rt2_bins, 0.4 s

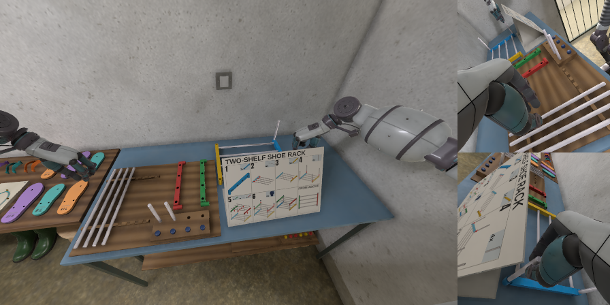R 669 -407 174, 0 1 -100, 25 97 1, 0, tips 22 44 153, 24 71 155, 9 56 79. L 618 510 204, -1 0 -100, 0 100 0, 12, tips 21 -42 153, 29 -74 155, 6 -74 154. Base. Head -7 43. Camera 174 -10 689, 72 -9 -69, -12 -99 0

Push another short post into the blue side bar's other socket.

0 128 128 121 128 128 128 255 127 123 129 128 133 130 128 128 129 128 128 128 128 128 128 230 128 128 128 128 128 128 128 128 128 128 128 128 128 128
